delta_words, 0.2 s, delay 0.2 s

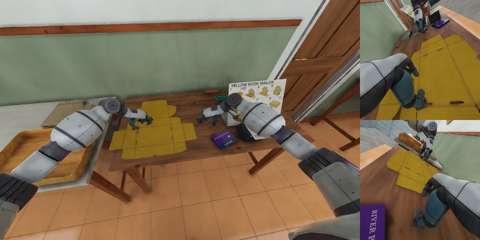R 178 643 558, -15 99 2, -98 -15 12, 25, tips 24 27 133, 25 90 135, 8 54 93. L -251 627 523, 3 100 3, -89 4 -46, 29, tips 24 -24 135, 24 -92 136, 9 -54 93. Base. Head -9 47. Camera 1461, 0 73 68, 100 0 0

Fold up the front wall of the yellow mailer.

R right 0 tipaway 0 open 1t500500500i500500500m500500501 L left 82 down 10 near 34 tipaway 2 cw 3 tipright 5 close 9t501492499i502509497m500501497 B500500500
